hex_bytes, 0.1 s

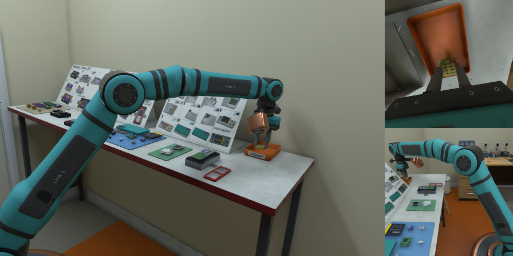R 299 338 1008, 0 100 0, 83 0 -56, 32. Base. Camera 392, 2 27 96, 100 -6 0

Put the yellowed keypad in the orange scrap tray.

7FF805857800800800C3C800800800
